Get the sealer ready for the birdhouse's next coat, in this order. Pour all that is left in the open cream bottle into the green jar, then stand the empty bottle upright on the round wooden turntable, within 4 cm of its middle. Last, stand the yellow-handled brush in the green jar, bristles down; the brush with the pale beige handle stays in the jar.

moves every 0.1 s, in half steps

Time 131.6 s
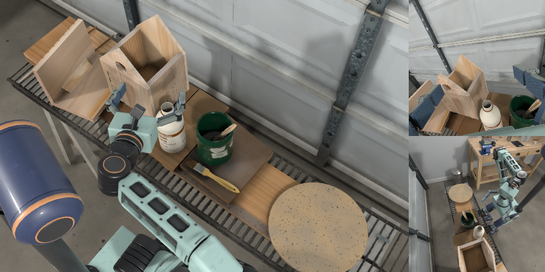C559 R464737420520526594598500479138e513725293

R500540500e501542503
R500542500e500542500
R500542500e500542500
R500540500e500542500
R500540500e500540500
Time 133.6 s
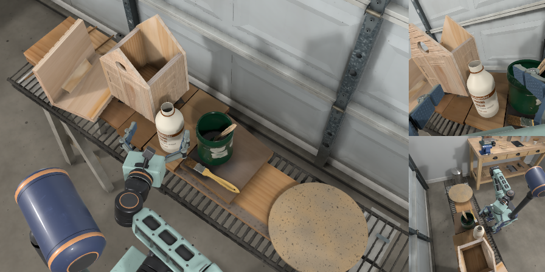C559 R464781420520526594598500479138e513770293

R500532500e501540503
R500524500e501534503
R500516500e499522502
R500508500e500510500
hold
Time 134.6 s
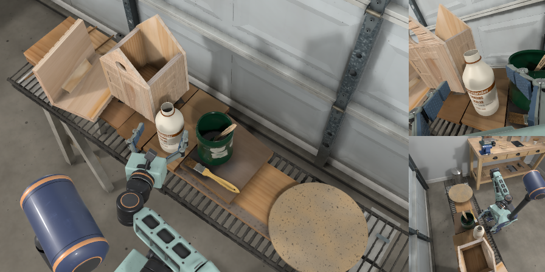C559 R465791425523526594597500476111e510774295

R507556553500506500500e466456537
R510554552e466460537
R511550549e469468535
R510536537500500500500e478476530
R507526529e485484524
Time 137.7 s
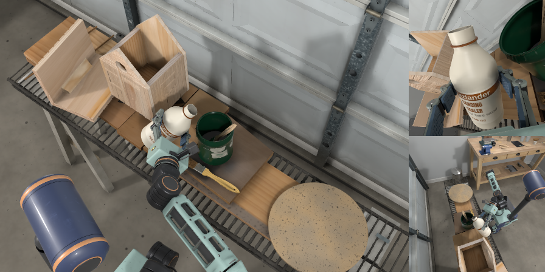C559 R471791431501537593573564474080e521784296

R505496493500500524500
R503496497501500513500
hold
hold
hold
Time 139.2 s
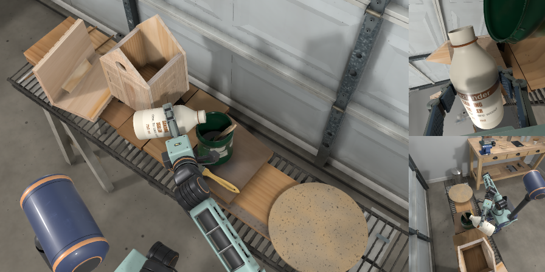C559 R472785430477529593517595475080e530798294

R503492499501500522500
R504490500501500522500
R504490500501500522500e509518500
R506490501501500522500e510520502
R506488501501500522500
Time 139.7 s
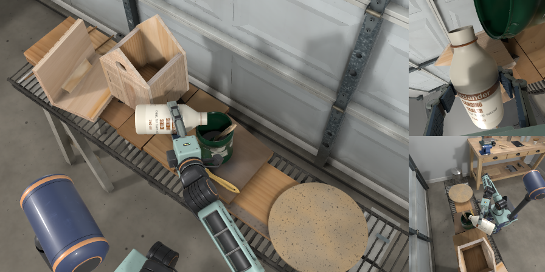C559 R473783430471522593494597475080e532803294

R507488499501500522500
R509488500501500522500
R509486500501500522500
R511484500501500522500
R511484500501500522500
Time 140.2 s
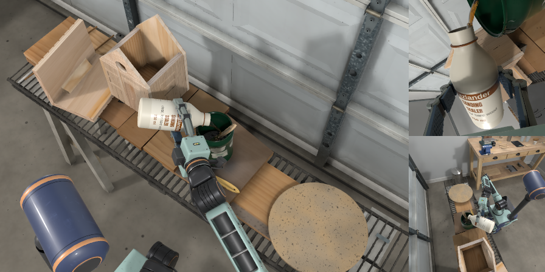C559 R475779430467515593474594476080e533806293

R512484499501500522500
R512484499501500522500e495502491
R513484499501502522500e490496483
R515484500500502524500e491498485
R517484501499500526500e498504490
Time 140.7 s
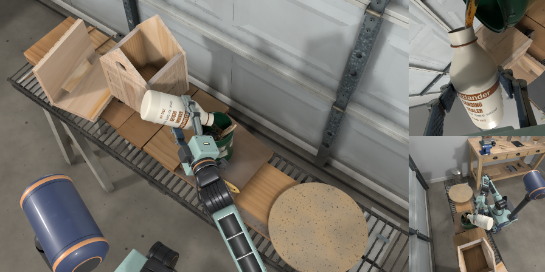C559 R479775430466507594454586477080e532807290

R519484502501500527500e501510494
R520484500501500527500
R521484498501500527500
R520486500501502527500
R517488501500502524500
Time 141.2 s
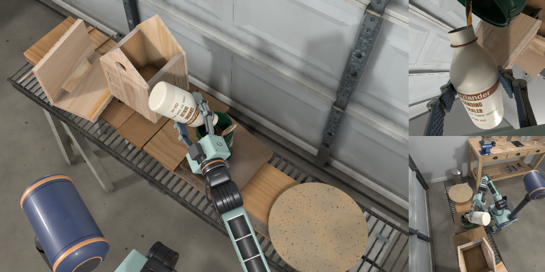C559 R485771430466497594434571478079e532810288

R509494500500500515500
hold
R500500500
hold
hold
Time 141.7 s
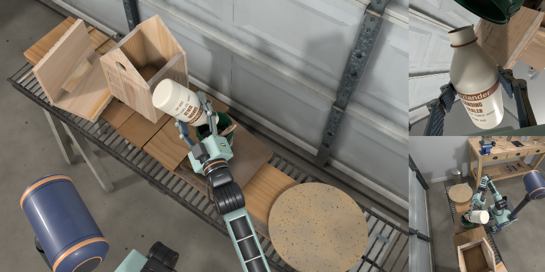C559 R486770430466495594429567478079e532811288

hold
hold
hold
hold
hold
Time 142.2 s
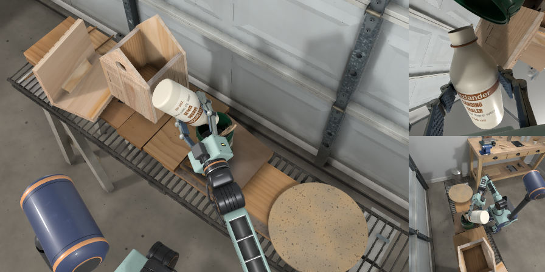C559 R486770430466495594429567478079e532811288

hold
hold
hold
hold
hold
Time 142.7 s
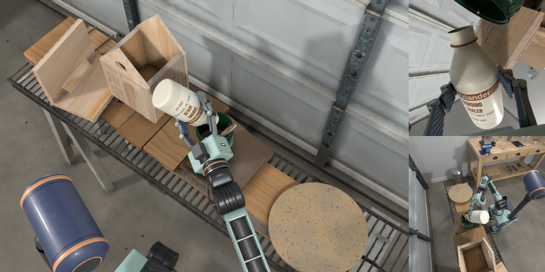C559 R486770430466495594429567478079e532811288

hold
hold
hold
hold
hold
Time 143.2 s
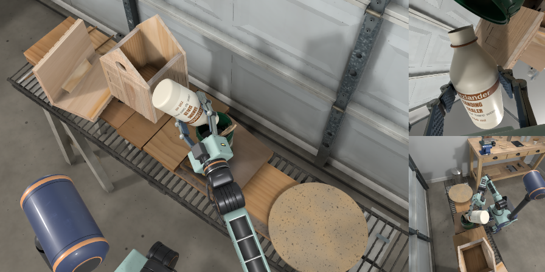C559 R486770430466495594429567478079e532811288

hold
hold
hold
hold
hold
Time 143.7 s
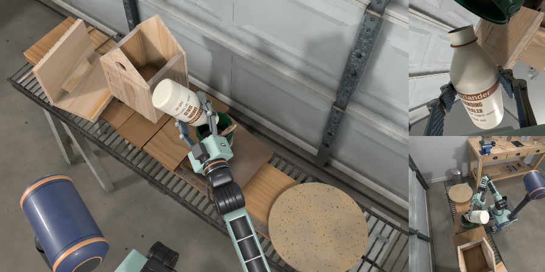C559 R486770430466495594429567478079e532811288

hold
hold
hold
hold
hold
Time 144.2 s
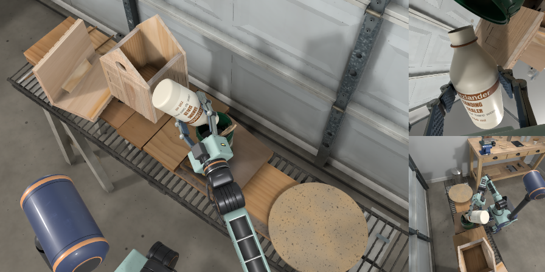C559 R486770430466495594429567478079e532811288

hold
hold
hold
hold
hold
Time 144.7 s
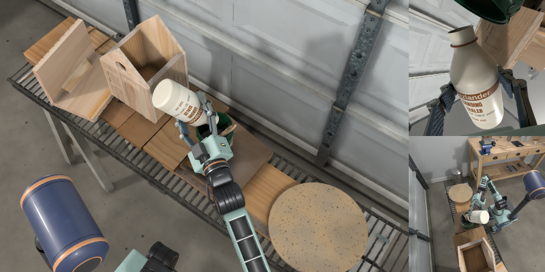C559 R486770430466495594429567478079e532811288

hold
hold
hold
hold
hold
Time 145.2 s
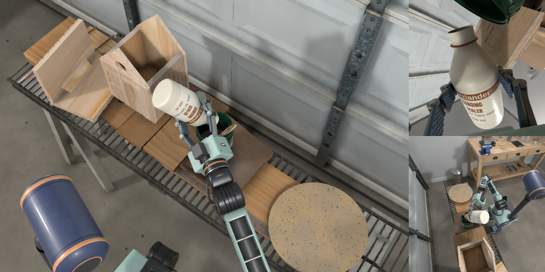C559 R486770430466495594429567478079e532811288

hold
hold
hold
hold
hold
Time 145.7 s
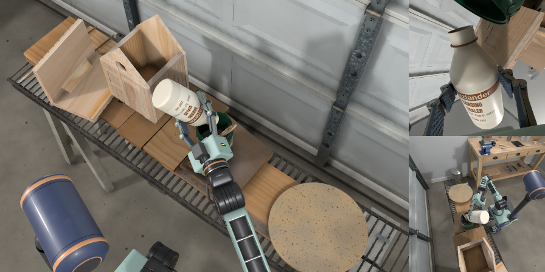C559 R486770430466495594429567478079e532811288

R491502500500500489500
R483506499500500476500
R476508500499500467500
R473508501498500460500
R471508500498500455500
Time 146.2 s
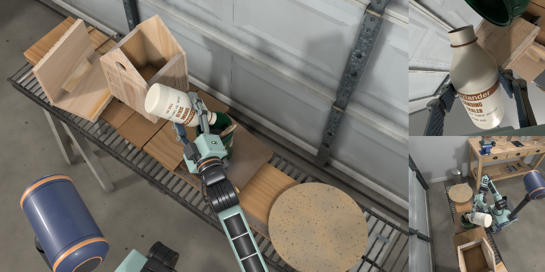C559 R481772430466504594447581477079e532807290

R472504499501498454500
R474502499499498453500
R479500497497500453500
R495498482493506451500e486466507
R515498467487510450500e479466493
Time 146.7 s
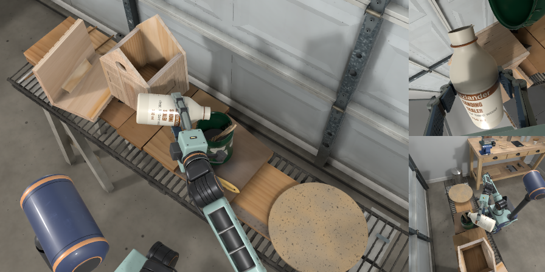C559 R475772429470519593483595475079e530799293

R540496445479518454500e465462476
R560496428474524456500e455462463
R575496415470528458500e449462458
R580496413468530459500e444460458
R583498416469532460500e442462463
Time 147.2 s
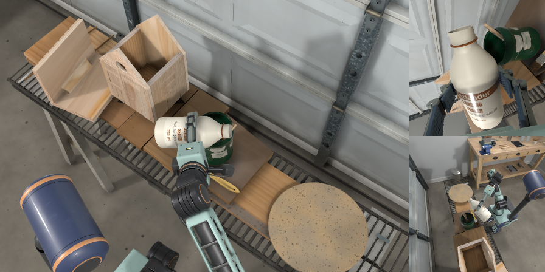C559 R489771411501546589516588455079e519790284

R588502419469532460500e443466466
R598508423468532459500e446470469
R601512431469532462500e450472476
R603518434469534460500e452478479
R605520440469534460500e458480481
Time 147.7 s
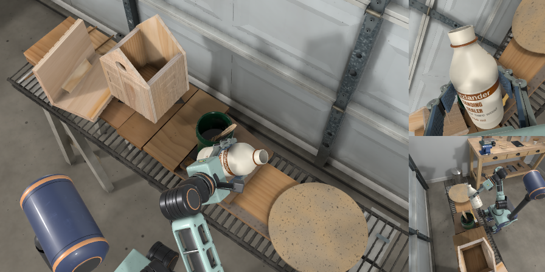C559 R514773391544560567528562427079e505783276

R609524446469532460500e461482485
R611526451469530462500e464484486
R610528455470530463500e468486493
R613530458471530461500e469482497
R612532460473530462500e469478501
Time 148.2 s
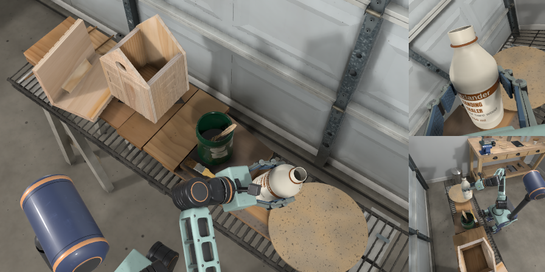C559 R547780376581550529519525405079e497779274

R609534461473528462500e472474509
R601538464474526465500e477472516
R585544470478522471500e483470523
R560558478485514480500e491478520
R532564488491506490500e501490513
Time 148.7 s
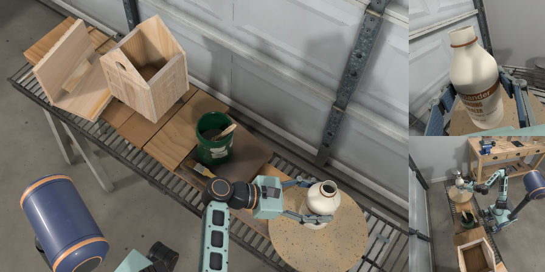C559 R571791367596527502501501400079e491771278

R511554496e504498506
R502540501500500500500e505500504
R500528500
R502522501
R500512500
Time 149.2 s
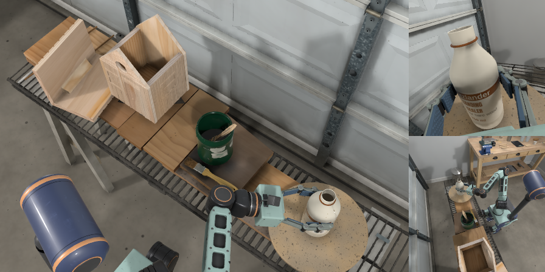C559 R572801366597525500501500400079e492771280

R500504500
hold
hold
R500502500
R500506500
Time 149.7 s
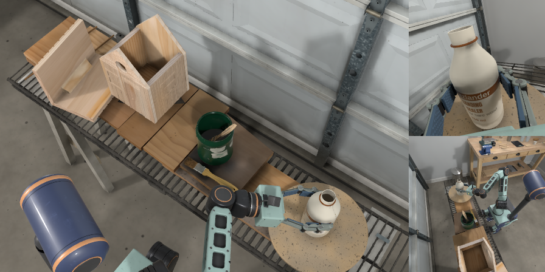C559 R572802366597526500501500400079e492771280

R500510500
R500500500
hold
hold
hold
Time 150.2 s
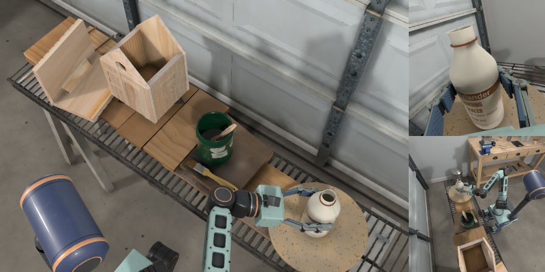C559 R572802366597526500501500400079e492771280

hold
hold
R500500500500500500530
hold
hold
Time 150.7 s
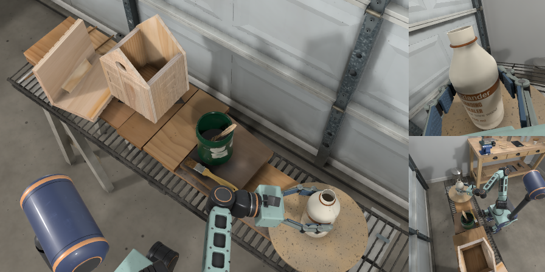C559 R572802366597526500501500400090e492771280

hold
hold
hold
hold
hold
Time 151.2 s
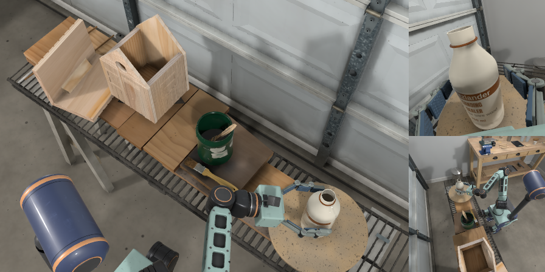C559 R572802366597526500501500400109e492771280

R480486500
R459472499
R440464502501502503500
R432464505502504510500e493492506
R430476515507508523500e501486522
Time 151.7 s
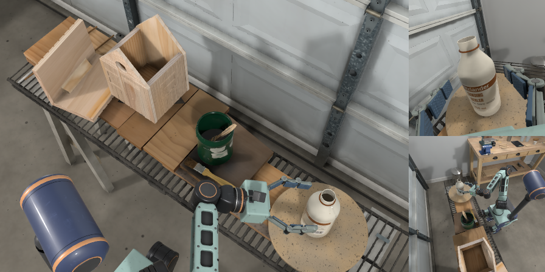C559 R560795367596529500500501400109e489770279

R434492525512512536500e504476541
R438506536513514545500e505470553
R444516537515514550500e506470555
R447520540516516553500e507474553
R451520537516516553500e507480549
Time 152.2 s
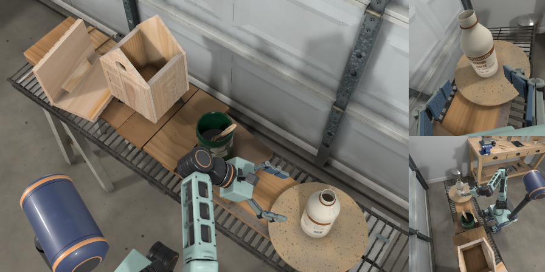C559 R544796375576565495484510402109e491763292

R448520538516514553500e507484544
R448520538517514551500e509488539
R448518538515514550500e512492536
R448518538516514553500e518496534
R448518538517516551500e521500527
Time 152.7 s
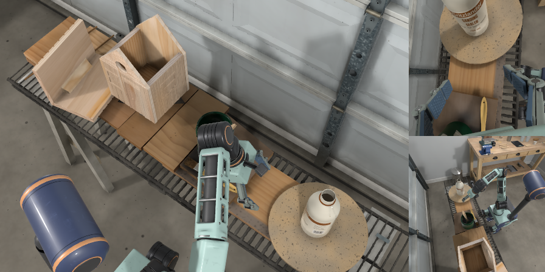C559 R530801386536593498465512407109e493760303

R448518538517516551500e526506520
R449516536517514551500e532512516
R449516536517514551500e537518510
R454516534515512546500e538520504
R461512529513512539500e549530498
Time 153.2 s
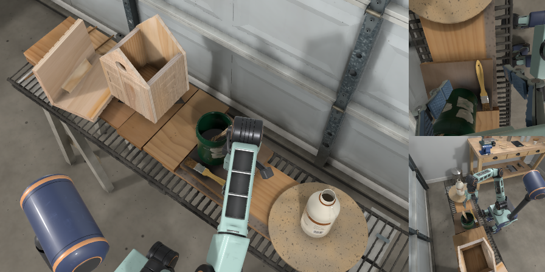C559 R517805395495599509450506414109e501763307

R468510523510510533500e557540495
R477506516507506523500e552540497
R487504510505502513500e532526497
Re512510497
hold
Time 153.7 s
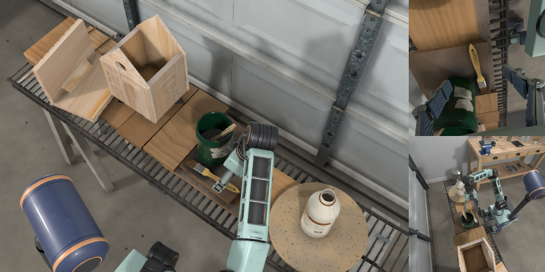C559 R511807400474595517444500417109e512770306

hold
R501520498500502500460
R502542496500502500460e521524483
R503556497500502500460e535538480
R503558499502502501460e528534482
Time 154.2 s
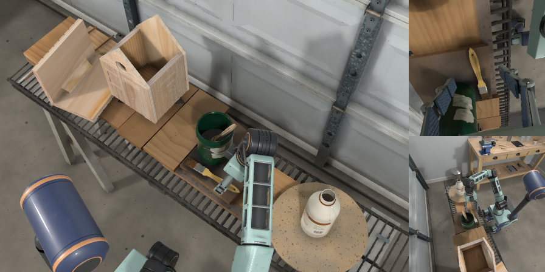C559 R511813399475595517443500418093e516774304

R501550498500502500460e514520484
R501540498500500500471e507512488
R500528500500500500500e506508492
R500518500
R500508500
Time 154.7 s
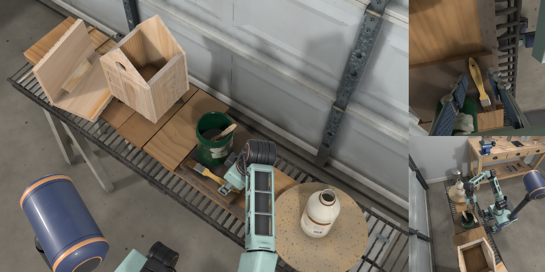C559 R511825399475595518442500418044e518778301

hold
hold
R500500500500500500471
hold
hold
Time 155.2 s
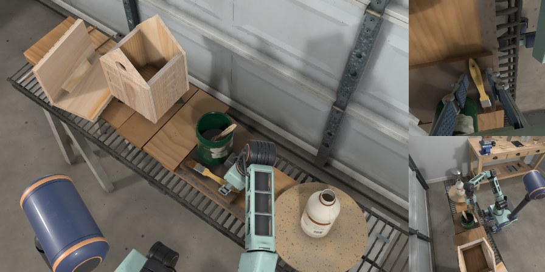C559 R511825399475595518442500418035e518778301

hold
hold
hold
R498496499501500498500
R494476493502498496493
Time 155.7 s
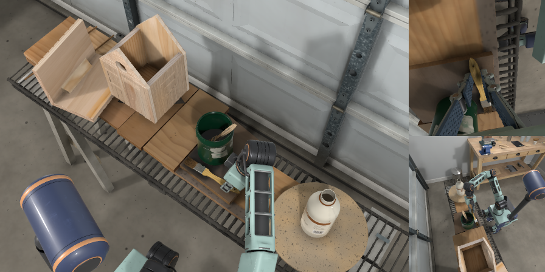C559 R511825399475595518442500418019e518778301

R490452487501494494504
R489432486501490487500e479478502
R486420492503486484500e476474509
R488408503504480476500e472468523
R489402515506474467500e469462536
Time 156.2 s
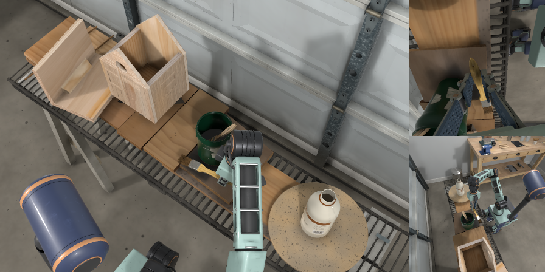C559 R508806397486597519452510413019e512772302

R492398529506470461500e465458546
R495400535508468458500e461458548
R497398540509464456500e459462548
R497400542509464454500e459466543
R498406545509464454500e461470538
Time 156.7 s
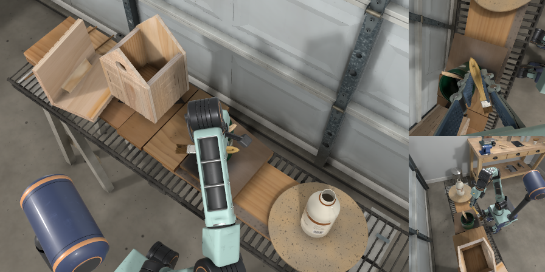C559 R507778406517595526489528405019e501761315

R498410545510464452500e465476530
R498420543509464454500e473482521
R497426542509464454500e480488511
R496436544510464452500e489494504
R497448542510464452500
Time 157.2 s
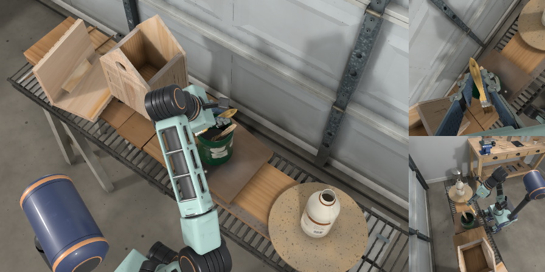C559 R506757417543579544533531411019e494757320

R497460542509464454500
R497468542509464456500
R497480542509464456500
R496486540510464457500
R495490535509468460500e543526482
